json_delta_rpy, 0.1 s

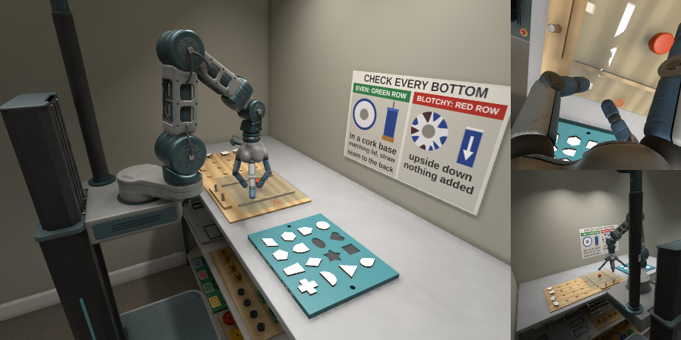R 419 -65 98, 0 -1 -100, 91 -42 0, 32, tips 0 -26 158, 124 0 138, 0 25 158, -124 0 138. Base. Camera 25 -924 558, 39 83 -40, 90 -43 -1

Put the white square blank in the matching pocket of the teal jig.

{"arm": {"position": {"x": 5.5, "y": 32.1, "z": 0.5}, "rotation": {"roll": 0.2, "pitch": -0.1, "yaw": 1.4}}}
